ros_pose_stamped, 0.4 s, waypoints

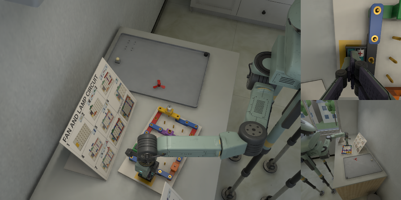R 600 486 47, 1 0 -100, -21 -98 0, 0. Base. Camera 485 940 1227, 14 -56 -82, -96 -28 3
pose: {position: {x: 0.6001, y: 0.4863, z: 0.0470}, orientation: {x: -0.994, y: 0.106, z: -0.003, w: 0.001}}
gripper: {position: 0.0000}
base: {forward: 0.0000, left: 0.0000, turn_left: 0.000}

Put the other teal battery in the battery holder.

pose: {position: {x: 0.6036, y: 0.4762, z: 0.0804}, orientation: {x: -0.994, y: 0.106, z: -0.002, w: -0.002}}
base: {forward: 0.0000, left: -0.0001, turn_left: 0.000}
